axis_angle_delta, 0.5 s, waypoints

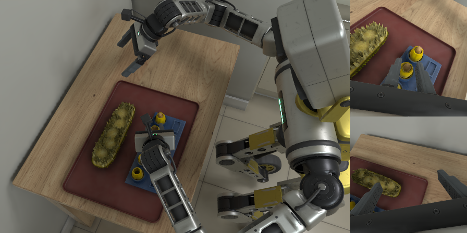R 564 -193 961, 65 16 -74, 23 -97 -1, 110. L 462 -17 839, 8 -76 -64, -100 -10 0, 28. Base. Camera 398 430 1725, 0 -48 -88, -100 -3 2

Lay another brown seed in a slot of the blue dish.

right position: 0.0 0.1 0.0
left position: 0.2 -0.6 -0.6; rotation: 0.02 -0.53 0.85 0.1
base: 0.0 0.0 0.0
